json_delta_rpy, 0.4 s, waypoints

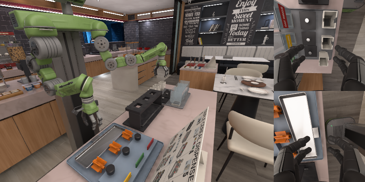R 335 -185 113, -1 0 -100, -100 10 1, 48, tips 18 -32 146, 18 32 146, -18 32 146, -18 -32 146. L 437 577 224, 0 0 -100, -100 0 0, 84, tips 18 50 147, 18 -50 147, -18 -50 147, -18 50 147. Base. Camera 868 -533 559, -50 77 -39, 85 53 -3

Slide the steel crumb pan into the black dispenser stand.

{"right": {"position": {"x": 14.2, "y": -8.1, "z": -46.4}, "rotation": {"roll": 0.0, "pitch": -0.4, "yaw": 5.3}, "grip": 0.39, "thumb": {"thumb_x": 0.0, "thumb_y": -0.5, "thumb_z": 0.1}, "index": {"index_x": 0.0, "index_y": 1.3, "index_z": 0.0}, "middle": {"middle_x": 0.0, "middle_y": 1.3, "middle_z": 0.0}, "ring": {"ring_x": 0.0, "ring_y": -1.2, "ring_z": 0.0}}, "left": {"position": {"x": 0.1, "y": -0.4, "z": 0.1}, "rotation": {"roll": 0.0, "pitch": 0.1, "yaw": 0.0}, "thumb": {"thumb_x": 0.0, "thumb_y": 0.4, "thumb_z": 0.3}, "index": {"index_x": 0.0, "index_y": 0.0, "index_z": 0.4}, "middle": {"middle_x": 0.0, "middle_y": 0.0, "middle_z": 0.4}, "ring": {"ring_x": 0.0, "ring_y": 0.0, "ring_z": 0.4}}, "base": {"forward": 0.1, "left": -0.1, "turn_left": 0.0}}
